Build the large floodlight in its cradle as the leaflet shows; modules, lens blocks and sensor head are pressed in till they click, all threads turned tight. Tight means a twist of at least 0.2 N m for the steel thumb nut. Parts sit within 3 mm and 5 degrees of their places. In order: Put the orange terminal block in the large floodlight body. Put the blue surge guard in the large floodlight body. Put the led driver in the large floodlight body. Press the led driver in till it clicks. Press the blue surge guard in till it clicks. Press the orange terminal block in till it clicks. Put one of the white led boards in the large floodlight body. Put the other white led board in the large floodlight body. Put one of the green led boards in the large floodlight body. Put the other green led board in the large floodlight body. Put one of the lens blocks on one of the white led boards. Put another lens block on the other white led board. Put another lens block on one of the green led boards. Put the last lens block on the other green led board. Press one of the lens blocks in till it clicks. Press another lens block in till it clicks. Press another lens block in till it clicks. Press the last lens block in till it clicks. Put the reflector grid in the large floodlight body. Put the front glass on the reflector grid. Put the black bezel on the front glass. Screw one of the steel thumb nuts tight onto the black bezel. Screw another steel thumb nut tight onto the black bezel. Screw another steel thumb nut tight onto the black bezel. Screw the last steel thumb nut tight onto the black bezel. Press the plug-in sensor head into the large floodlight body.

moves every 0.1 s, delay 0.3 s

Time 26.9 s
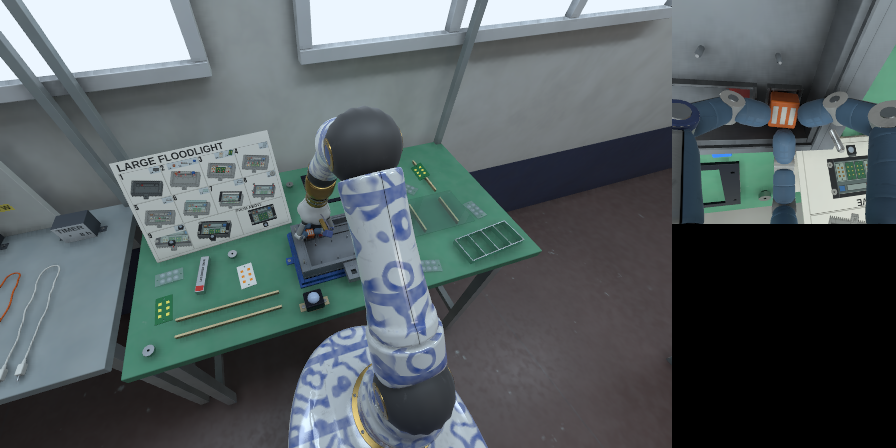C550 R479671384480598505402480506020t500480632i517511633m488507631e508553325

hold
hold
R500500500t500502499i498497499
Rt500500499i500499500
Rt500499500i501501500m499500500
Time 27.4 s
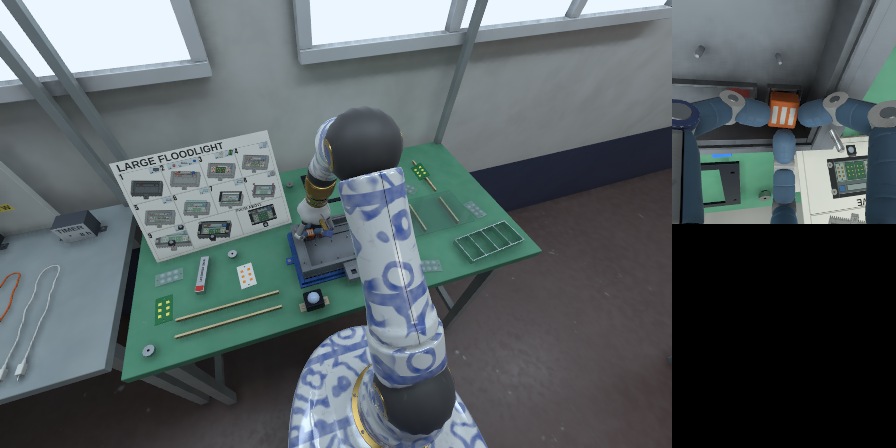C550 R479671384480598505402480506020t500480633i517511633m488507631e508553325

Rt500498500i502501500m498501500
Rt500498500
Rt500499500i502501500m498501500
Ri502501500
